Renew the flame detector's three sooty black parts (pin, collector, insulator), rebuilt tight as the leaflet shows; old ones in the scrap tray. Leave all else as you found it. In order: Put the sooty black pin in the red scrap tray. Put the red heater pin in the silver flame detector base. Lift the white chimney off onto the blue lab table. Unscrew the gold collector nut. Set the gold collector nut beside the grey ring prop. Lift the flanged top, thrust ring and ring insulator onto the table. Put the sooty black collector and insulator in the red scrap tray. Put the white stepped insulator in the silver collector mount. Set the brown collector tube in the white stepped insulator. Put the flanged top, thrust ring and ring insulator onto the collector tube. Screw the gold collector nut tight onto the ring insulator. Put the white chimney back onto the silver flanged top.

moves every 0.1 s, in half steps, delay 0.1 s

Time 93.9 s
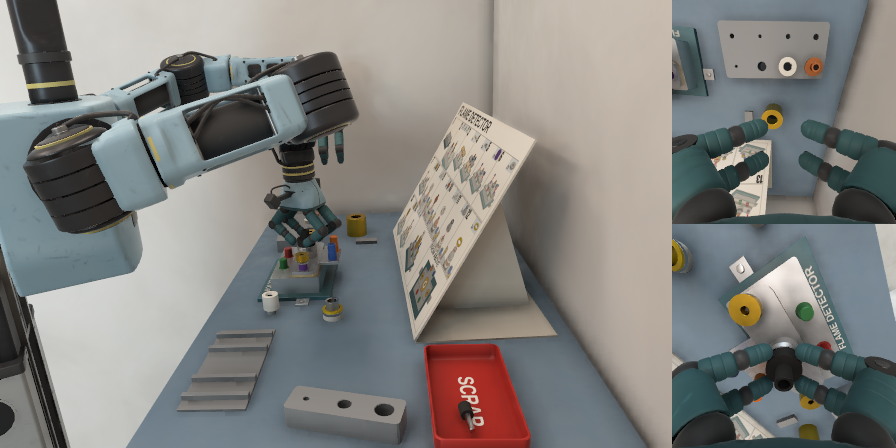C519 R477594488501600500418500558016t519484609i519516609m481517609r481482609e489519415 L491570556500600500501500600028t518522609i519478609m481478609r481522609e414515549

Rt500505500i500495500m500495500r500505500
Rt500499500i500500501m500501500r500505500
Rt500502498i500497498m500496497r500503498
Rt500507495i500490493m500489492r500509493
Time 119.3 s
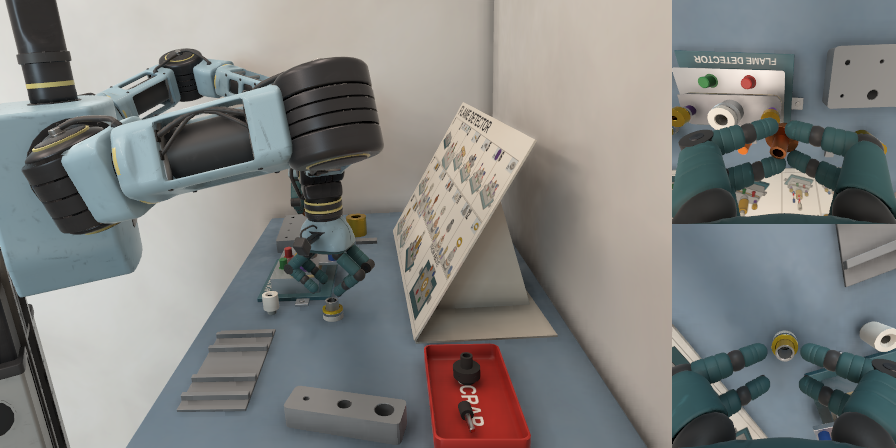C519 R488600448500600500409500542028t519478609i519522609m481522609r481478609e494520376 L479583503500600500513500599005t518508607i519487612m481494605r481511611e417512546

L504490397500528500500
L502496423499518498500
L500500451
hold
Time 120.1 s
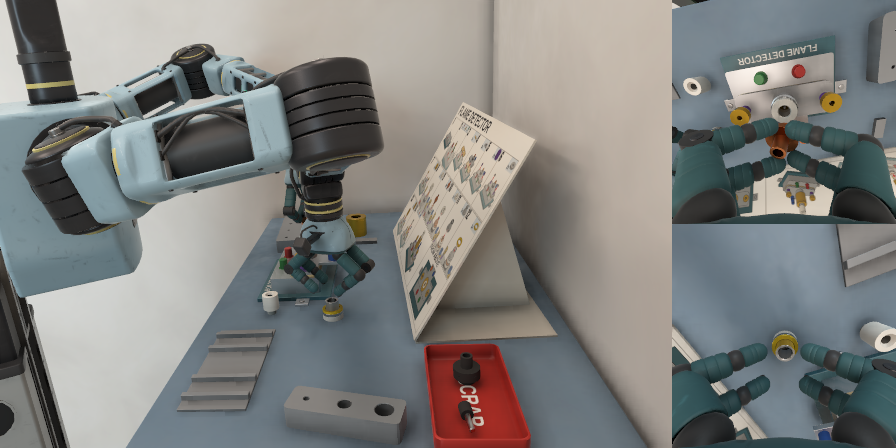C519 R488600448500600500409500542028t519478609i519522609m481522609r481478609e494520376 L479583488500600500526500597005t518508607i519487612m481494605r481511611e424511539

hold
L496502501496500498500
L492506503489500495500
L487514506480500492500
L482518510473500492500
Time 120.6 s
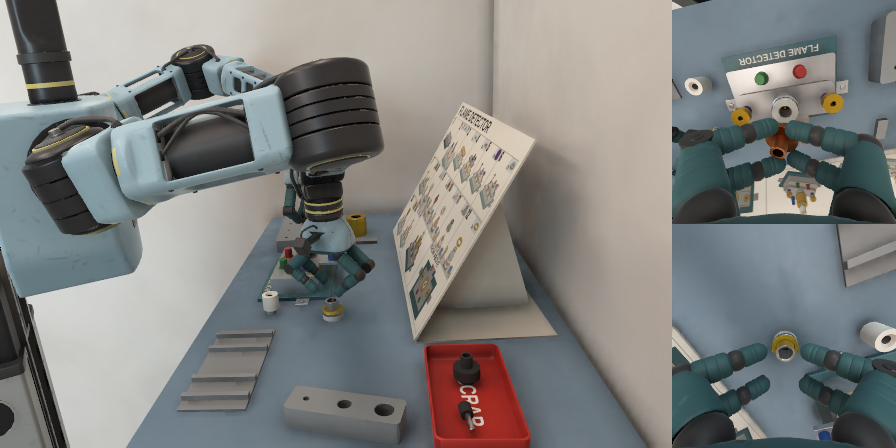C519 R488600448500600500409500542028t519478609i519522609m481522609r481478609e494520376 L479583488501600497526503597005t518508607i519487612m481494605r481511611e422512541

L482518510473500492500
L486514508478500493500
hold
hold
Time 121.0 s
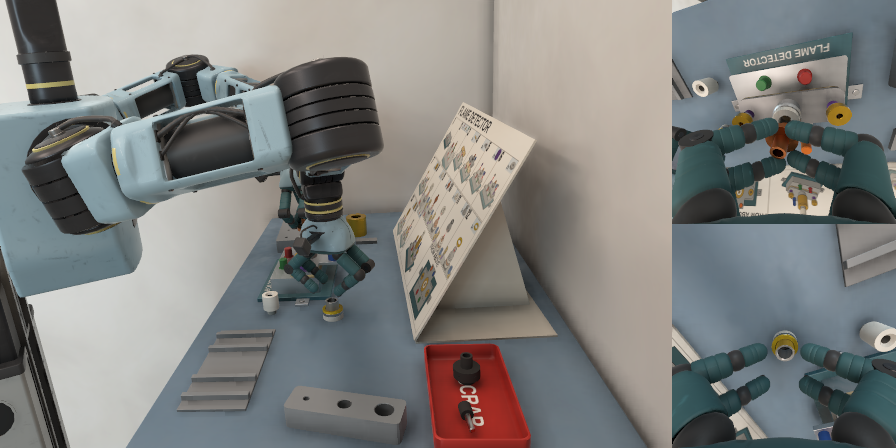C519 R488600448500600500409500542028t519478609i519522609m481522609r481478609e494520376 L477586489506598483527515595005t518508607i519487612m481494605r481511611e417516548

L496500498
hold
hold
hold
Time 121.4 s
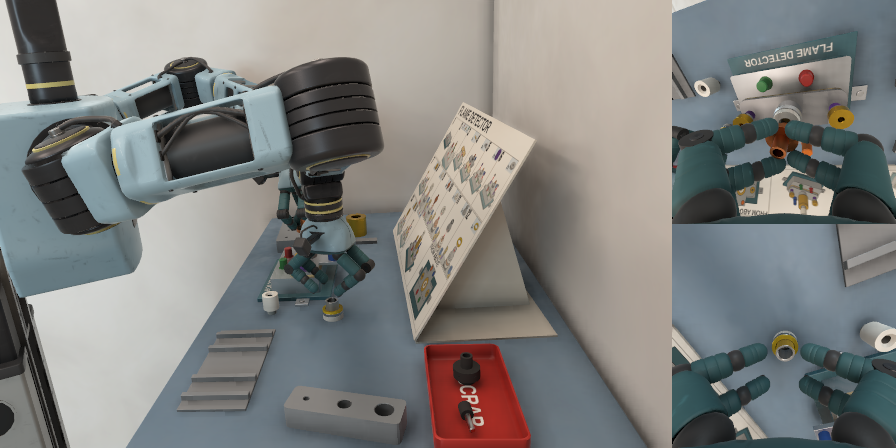C519 R488600448500600500409500542028t519478609i519522609m481522609r481478609e494520376 L477586489506598482527516595005t518508607i519487612m481494605r481511611e416517548

L498502501
L498506501
L497512500
L497514500
L497518500
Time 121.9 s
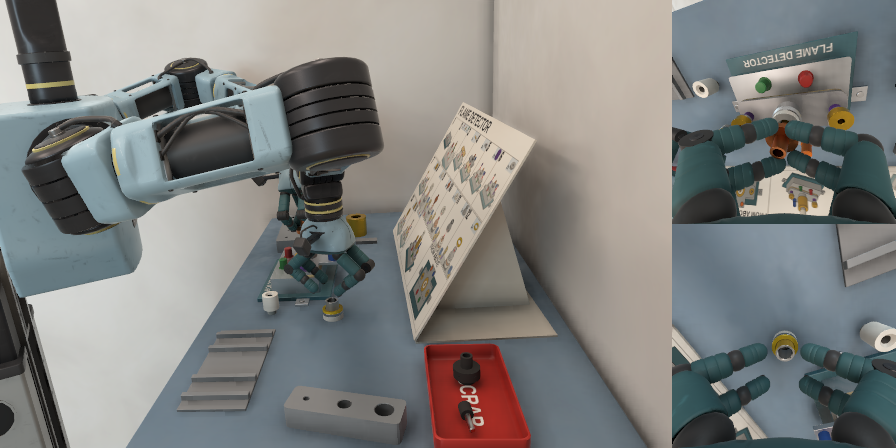C519 R488600448500600500409500542028t519478609i519522609m481522609r481478609e494520376 L477588489506598482527516595005t518508607i519487612m481494605r481511611e416517548

L497518500
L497518500
L497514500
hold
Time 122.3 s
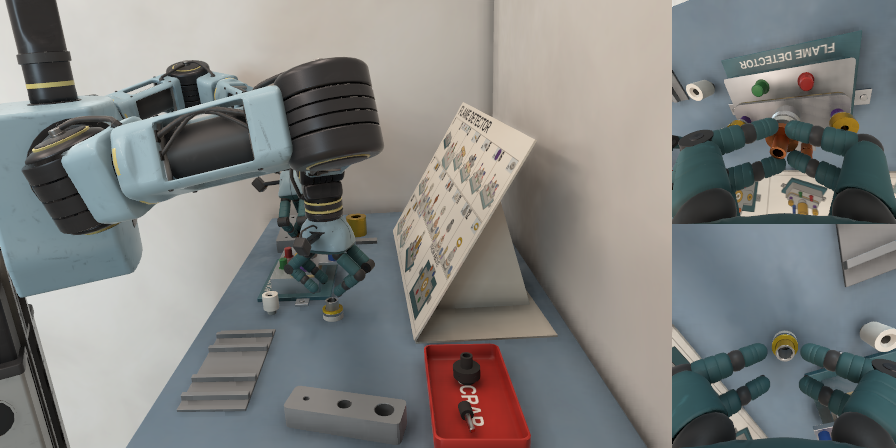C519 R488600448500600500409500542028t519478609i519522609m481522609r481478609e494520376 L476591489506598482527516595005t518508607i519487612m481494605r481511611e417519548

L497504500
hold
hold
Lt500499499
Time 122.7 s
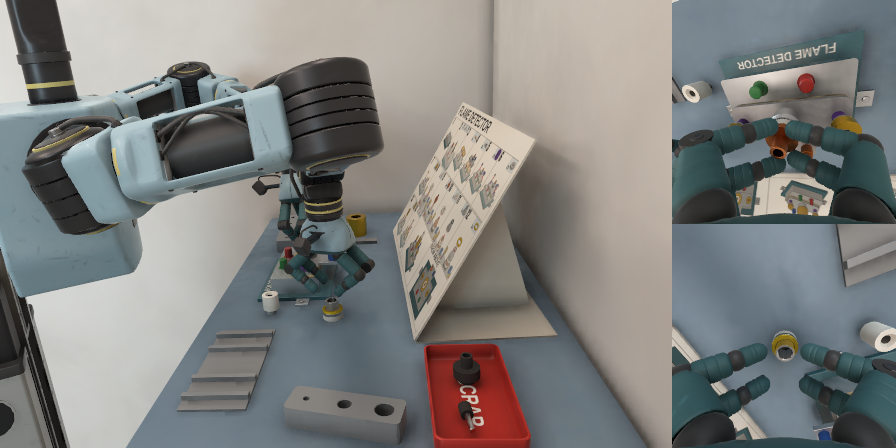C519 R488600448500600500409500542028t519478609i519522609m481522609r481478609e494520376 L476592489506598482527516595005t518508607i519487611m481494605r481511611e417519548

Lt500504501i500505495m500495502r500496495
Lt500512504i500494499m500486506r500507499
Lt500518504i500486500m500480506r500515500
Lt500515504i500485502m500483505r500517502
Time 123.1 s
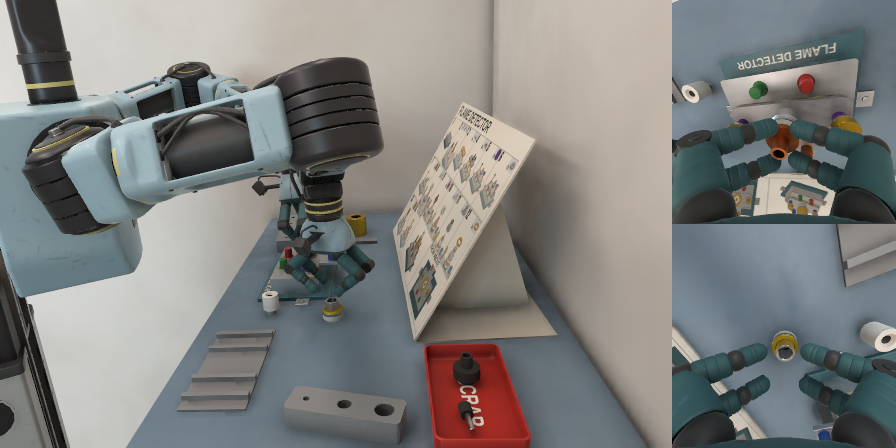C519 R488600448500600500409500542028t519478609i519522609m481522609r481478609e494520376 L476592489506598482527516595020t518519610i519483610m481483610r481516611e417519548

Lm500489502r500511501
Lt500503501
Li500498500
R499500498 L499498498
R497508500 L499488498
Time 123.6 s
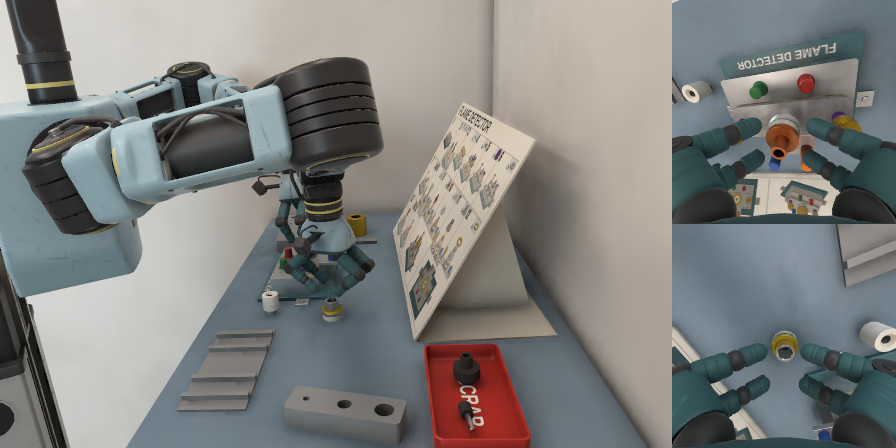C519 R488600448500600500409500542028t519478609i519522609m481522609r481478609e494520376 L476592489506598482527516595039t518527612i519472612m481473612r481527612e417519548

R497516500 L497476500
R497532500500502500500 L498462501
R497544500 L499452506
R497548500 L509456523
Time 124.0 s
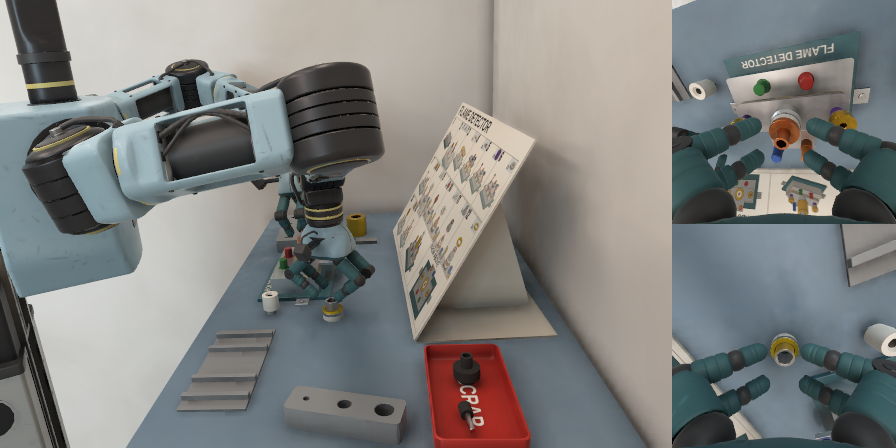C519 R488605448500600500410500543028t519478609i519522609m481522609r481478609e494522377 L476587489506598482527516595039t518527612i519472612m481473612r481527612e416517548

R497544500 L518466546501500502500
R500534500 L530484579506500501500
R498524501 L542494602509498503500
L549504622512498504500
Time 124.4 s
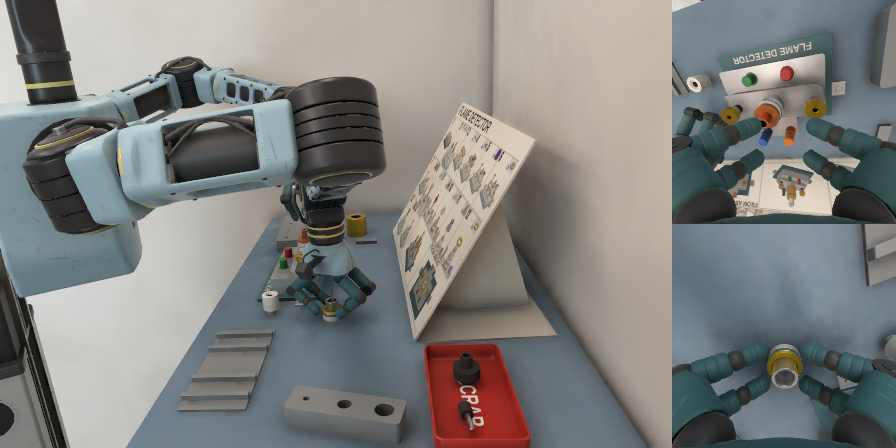C519 R488611448500600500410500543028t519478609i519522609m481522609r481478609e495525378 L481583500505598484526514595039t518527612i519472612m481473612r481527612e414517550

R497506500 L551508630513500505500
L552514634515500504500
L554516633515500504500
L554520633517500503500e532514480
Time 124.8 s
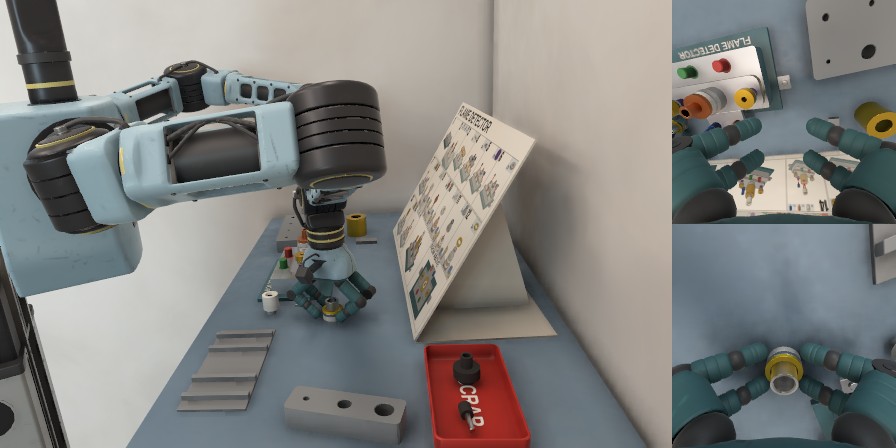C519 R488612448500600500410500543028t519478609i519522609m481522609r481478609e495526378 L490585521502599490526509596039t518527612i519472612m481473612r481527612e416520549

L553522632515500504500
L550524624514500502500
L544526613513500501500
L533524586510500500500
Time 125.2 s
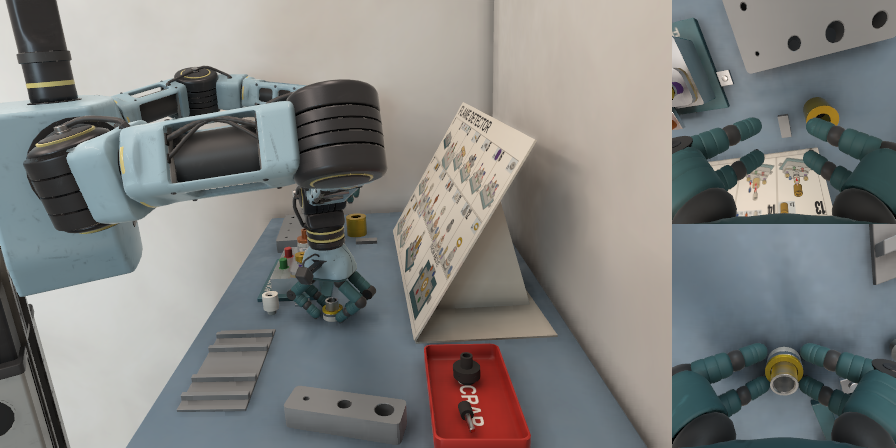C519 R488612448500600500410500543028t519478609i519522609m481522609r481478609e495526378 L498589542500600497526503597039t518527612i519472612m481473612r481527612e422523545

L522522560
L510514532
hold
hold
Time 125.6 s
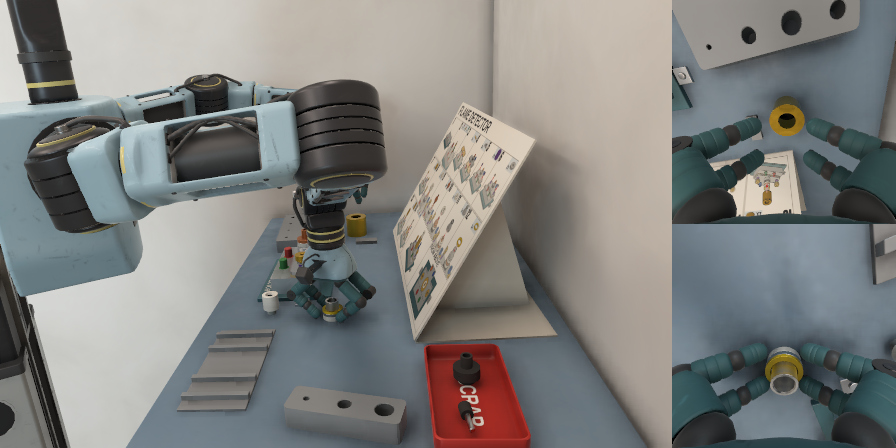C519 R488612448500600500410500543028t519478609i519522609m481522609r481478609e495526378 L501592550499600499526501597039t518527612i519472612m481473612r481527612e426526542

hold
R499498498 L499498498502500499500
hold
Lt500502502i500498502m500498502r500502502
Lt500510511i500490511m500490511r500510511
Lt500523517i500476518m500476518r500524518
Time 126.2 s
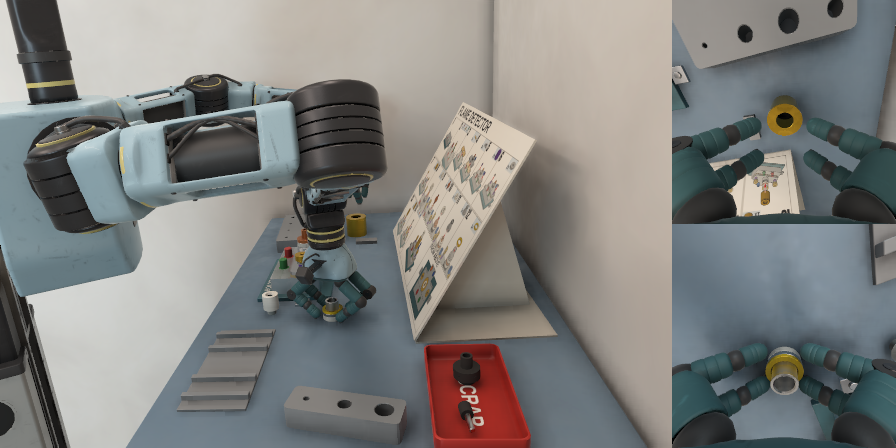C519 R488612448500600500410500543028t519478609i519522609m481522609r481478609e495526378 L502591550500600500526500597045t518531616i519470615m481470615r481530615e426526542

Lt500531516i500468517m500468517r500532517
Lt501525509i500473510m500472510r500528510
Li500483502m500482502r500518502
Lt501507500m500492500r500508500
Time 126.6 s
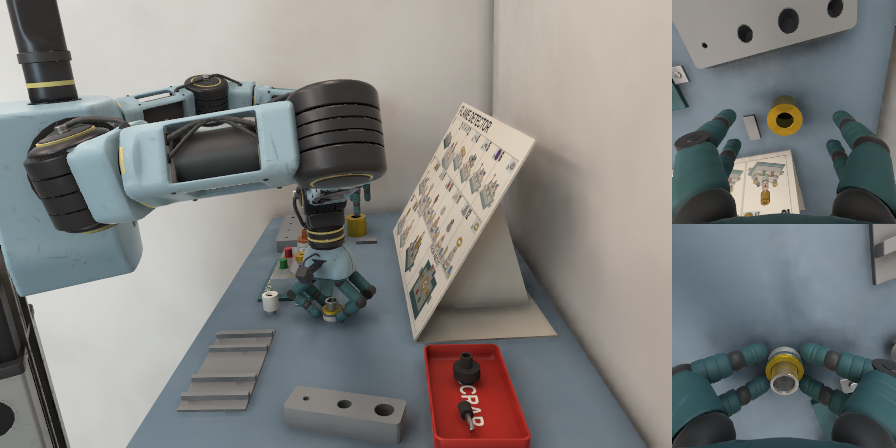C519 R488612448500600500410500543028t519478609i519522609m481522609r481478609e495526378 L502591550500600500526500597109t518563632i519437632m481437631r481563631e426526542

Lt500503499
Lt500502499i500498500
Rt500505500i500496501m500496501r500505500 Lt500489499i500512500m500512500r500488500
hold
Rt500505500i500495501m500495501r500505500 Lt500489500m500511500r500489500
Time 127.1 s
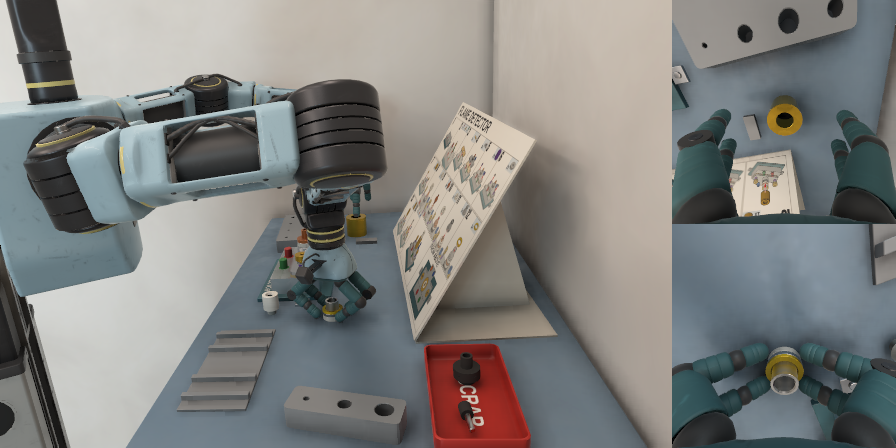C519 R488612448500600500410500543022t519482609i519520609m481520609r481481609e495526378 L502591550500600500526500597098t519557631i519443632m481442632r481558632e426526542

Rt500505500i500495500m500495500r500505500 Lt500489500i500510499m500510499r500490499
Rt500505500i500495500m500495500r500505500 Lt500488500i500511500m500510500r500489500
Rt500505500i500495500m500495500r500505500 Lt500489500i500511500m500511500r500489500
Rt500502498i500497498m500497498r500503498 Lt500489500i500512500m500511500r500489500
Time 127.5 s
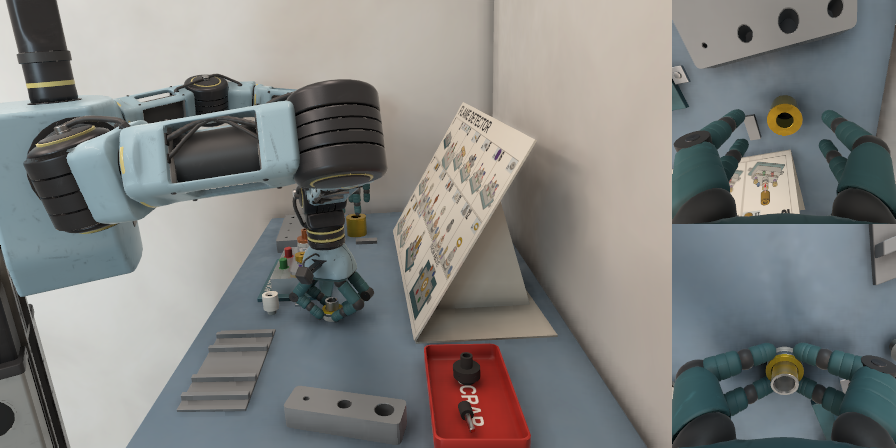C519 R488612448500600500410500543012t519487610i519515610m481515610r481486610e495526378 L502591550500600500526500597073t519544631i519455631m481454631r481546631e426526542

Rt500505495i500491493m500491493r500509493 Lt500488500i500512500m500511500r500489500
Rt500509492i500485488m500485488r500514488 Lt500489500i500512500m500511500r500489500
Rt500509492i500485487m500485487r500515487 Lt500495500i500505500m500510500r500495500
Rt500508494i500486489m500486489r500514489 Lt500497500i500505500m500505500r500495500
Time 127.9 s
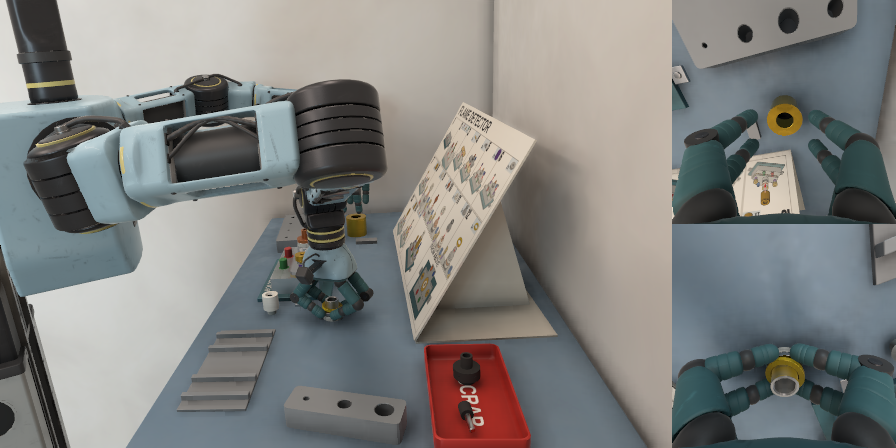C519 R488612448500600500410500543008t519488607i519513608m481513608r481488608e495526378 L502591550500600500526500597048t519531631i519467631m481466632r481534631e426526542

Lt500497499i500504499m500503499r500496499
Lt500490498i500515497m500512497r500485497
Lt500496499i500505499m500506499r500495499
R499496498 Lt500503501i500498501m500499501r500501501
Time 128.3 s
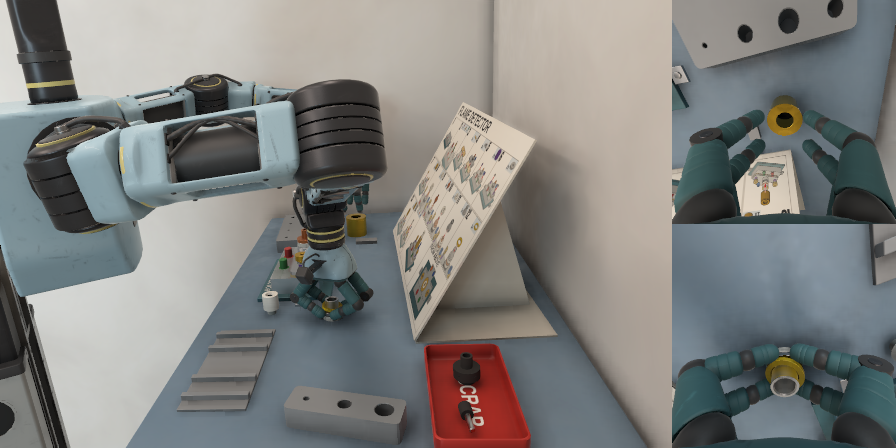C519 R488612448500600500410500543008t519488607i519513608m481513608r481488608e495526378 L502591550500600500526500597032t519525630i519476630m481475630r481525630e426526542

R499490498 Lm500495501r500505501
R497476500 Li500495501
R497456500 Lt500501500
R496438505
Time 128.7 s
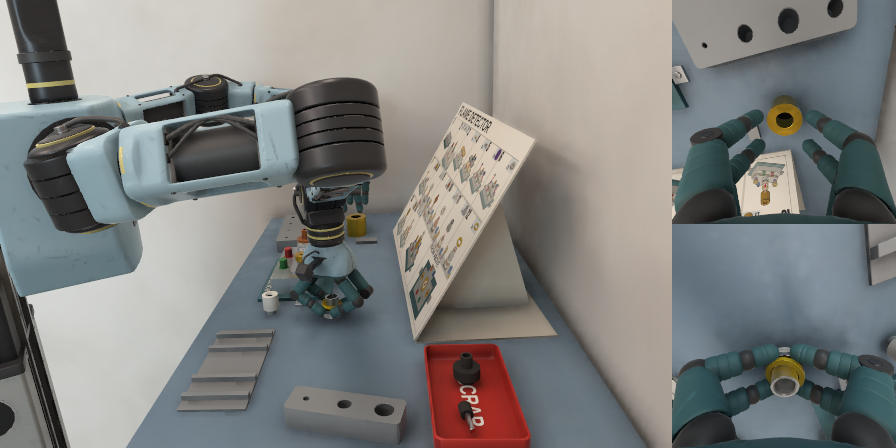C519 R488609448500600500410500543008t519488607i519513608m481513608r481488608e495524377 L502592550500600500526500597044t519530631i519470631m481470631r481530631e426526542

R494430516
R489428540e497466531
R482428569e499466562
R479428595e497464587
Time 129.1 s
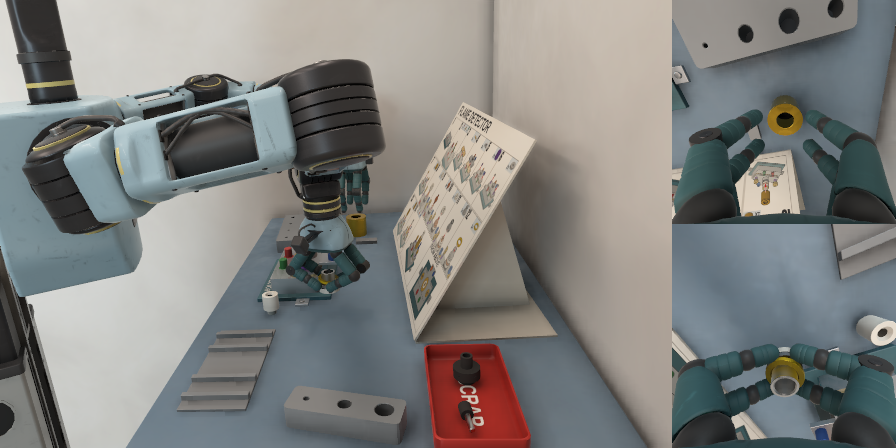C519 R487598453501600500410500543008t519488607i519513608m481513608r481488608e494519381 L502591550500600500526500597044t519530631i519470631m481470631r481530631e426526542

R473428612
R470432621
R468436625
R468444622
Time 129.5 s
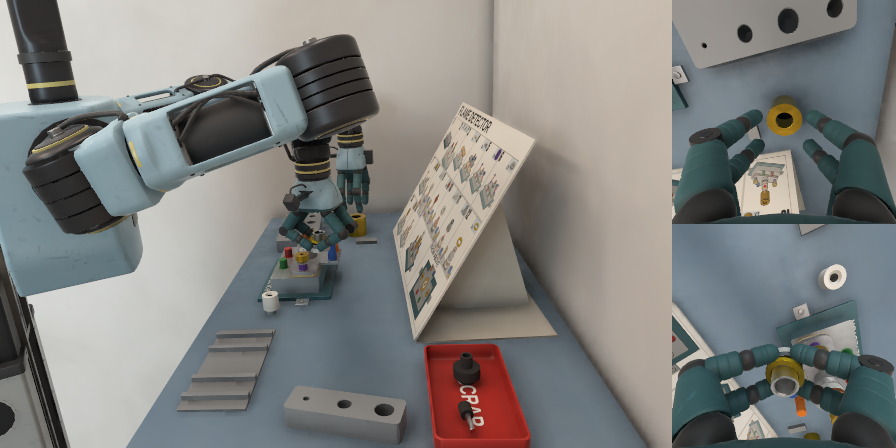C519 R483586472500600499410501543008t519488607i519513608m481513608r481488608e492515398 L502592550500600500526500597044t519530631i519470631m481470631r481530631e426526542

R471452615
R475464598
R481480571
R488492545
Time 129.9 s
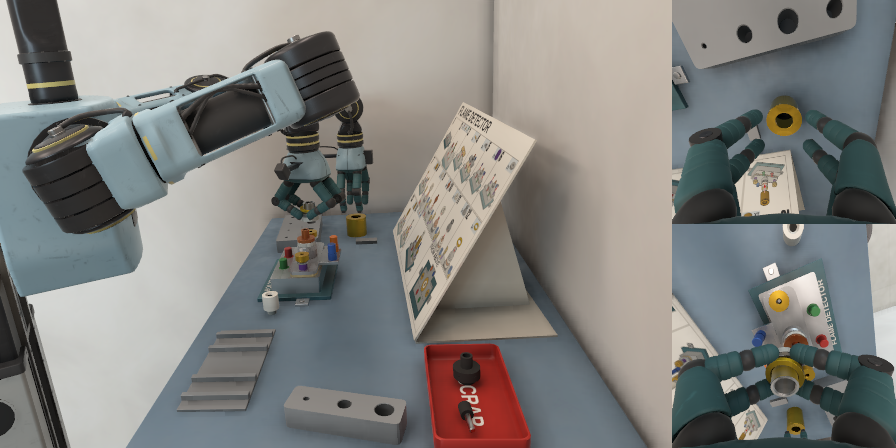C519 R479580489500600499410500543008t519488607i519513608m481513608r481488608e487514414 L502592550500600500526500597044t519530631i519470631m481470631r481530631e426526542

hold
L498498497
hold
hold
hold
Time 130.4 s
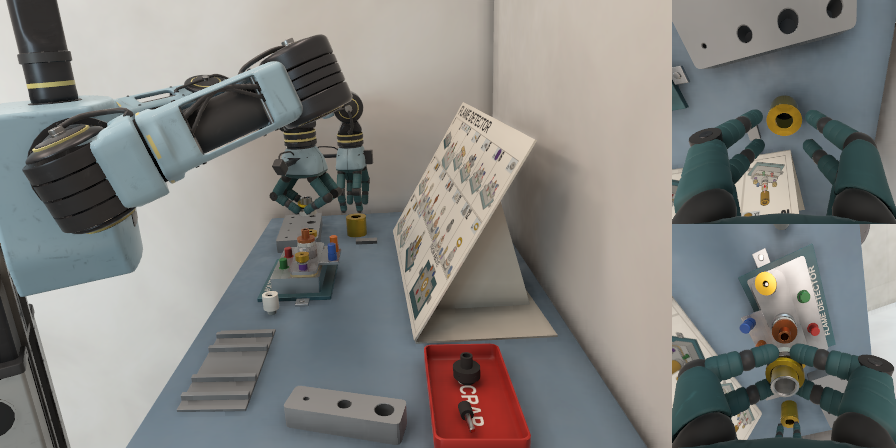C519 R478580492500600500410500543008t519488607i519513608m481513608r481488608e486514417 L502592550500600500526500597044t519530631i519470631m481470631r481530631e426526542

hold
L497498495
hold
Rt500508496m500486488r500514488
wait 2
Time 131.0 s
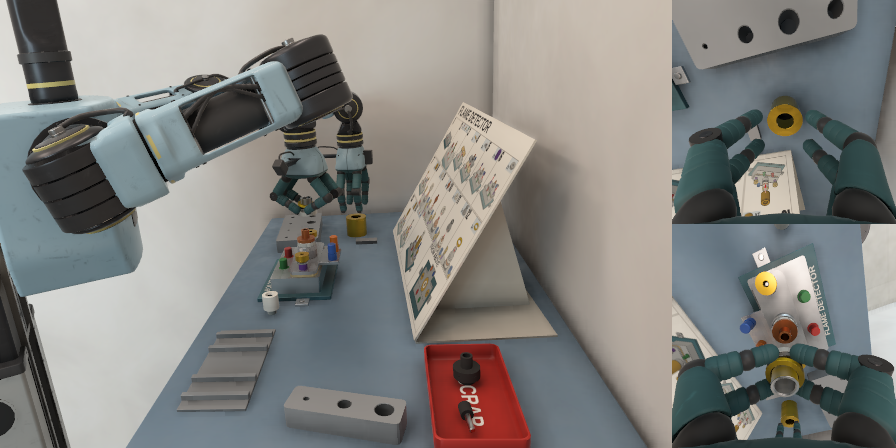C519 R478580492500600500410500543008t519488608i519513608m481513608r481488608e487514417 L501592550500600500526500597044t519530631i519470631m481470631r481530631e425526542

hold
hold
hold
hold
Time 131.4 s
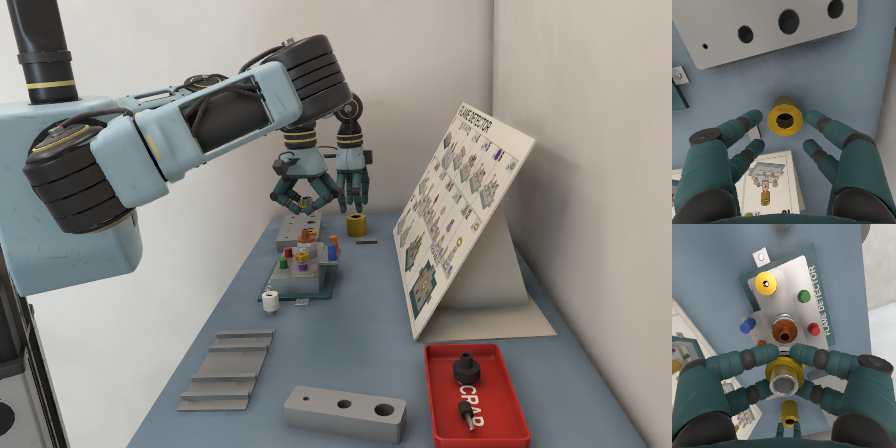C519 R478580492500600500410500543008t519488608i519513608m481513608r481488608e487514417 L501592550500600500526500597044t519530631i519470631m481470631r481530631e425526542

hold
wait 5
R497504495
R493510490t500508494m500486489
R490520482
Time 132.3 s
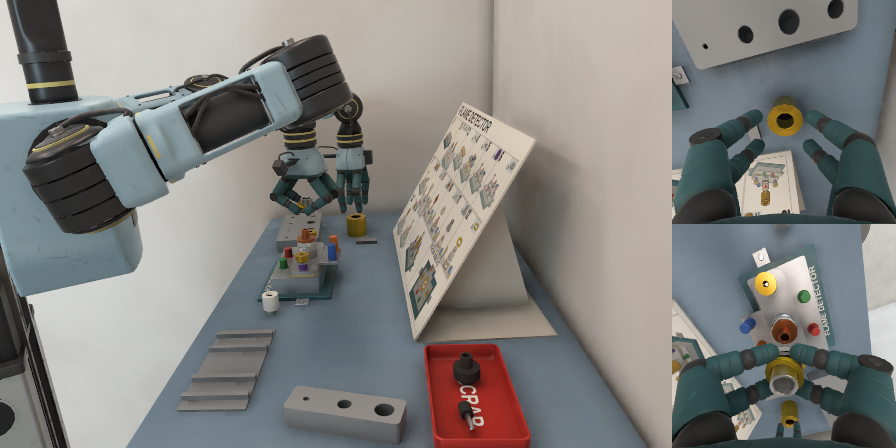C519 R478581492500600500410500543008t519488608i519513608m481513608r481488608e487514416 L501592550500600500526500597044t519530631i519470631m481470631r481530631e425526542

R488526479
R489526481
R492522486
R497518492
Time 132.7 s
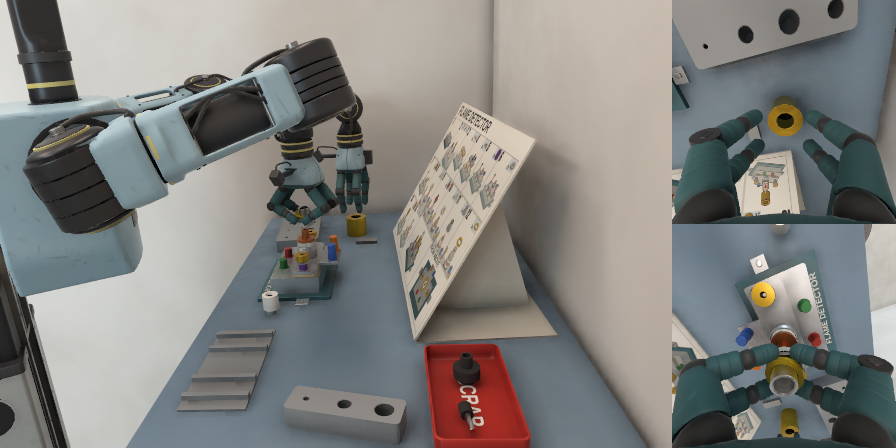C519 R477585489500600500410500543008t519488608i519513608m481513608r481488608e488516415 L501591550500600500526500597044t519530631i519470631m481470631r481530631e425526542

R498518497
R498520497
R498524497
R498528497
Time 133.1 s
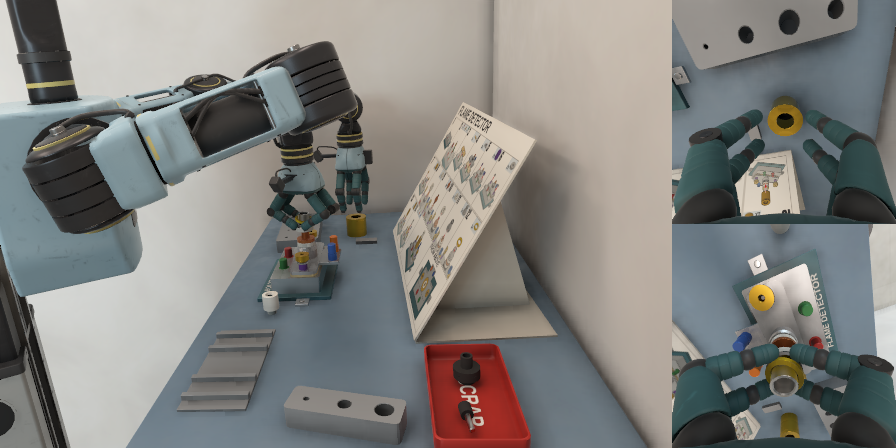C519 R476587489500600500410500543008t519488608i519513608m481513608r481488608e488517415 L501591550500600500526500597044t519530631i519470631m481470631r481530631e425526542

R500526500
R500512500
hold
hold
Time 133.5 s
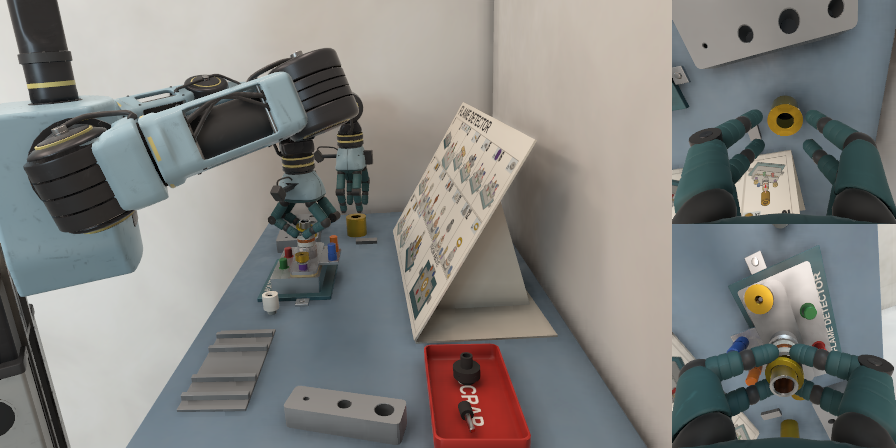C519 R477590489500600500410500543008t519488608i519513608m481513608r481488608e488518415 L501591549500600500526500597044t519530631i519470631m481470631r481530631e425526542

hold
hold
Rt500506495i500490492m500489492r500511491
Rt500502499i500496498m500496498r500504498
Rt500499500i500501500m500501500r500499500
